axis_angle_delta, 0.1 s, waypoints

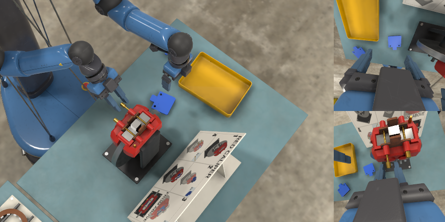R 503 -18 261, 64 0 -77, 0 -100 0, 28. L 570 192 221, 0 0 -100, 0 -100 0, 94. Base. Camera 950 -411 1716, -20 30 -93, 77 64 4

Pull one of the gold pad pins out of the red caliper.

right position: 0.1 0.0 0.1; rotation: 0.28 -0.95 0.12 0.2
left position: -0.1 0.0 0.0
base: 0.0 0.0 0.0
